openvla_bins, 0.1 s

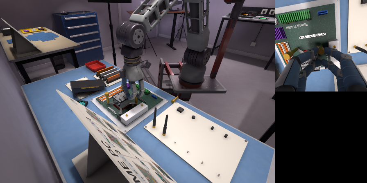R -21 15 598, 1 81 58, 59 46 -66, 11, tips 19 -13 146, 18 14 146, -18 6 144, -18 -6 144. Base. Camera 439, -1 -81 -59

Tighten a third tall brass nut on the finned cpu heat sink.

126 126 131 127 162 152 0 128 128 128 128 128 128 128 128 128 128 128 128 128 128 128
